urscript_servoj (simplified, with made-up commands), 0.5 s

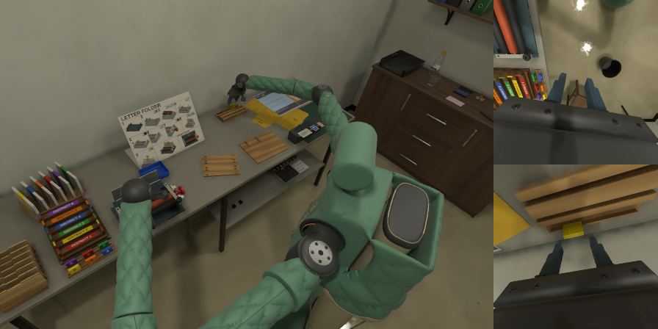R joints 88 61 -100 65 -98 57 -151, 945 -724 874, 37 -14 -92, 35 94 0, 51. L joints 104 74 -89 122 -80 100 -73, 611 404 1105, -1 1 -100, -85 53 1, 36. Torso joints 634. Base. Camera 107 756 2052, 29 -63 -72, -86 -50 9
right: servoj([1.5295, 1.0585, -1.7375, 1.1402, -1.7035, 1.0030, -2.6346])
right: rq_move(137)
left: servoj([1.8065, 1.2848, -1.5579, 2.1243, -1.3885, 1.7431, -1.2762])
left: rq_move(171)
set_torso([0.634])
set_base([0.000, 0.000, 0.0000])

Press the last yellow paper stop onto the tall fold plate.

right: servoj([1.4935, 1.0478, -1.7364, 1.1202, -1.6933, 0.9814, -2.6424])
set_base([0.000, 0.000, 0.0002])
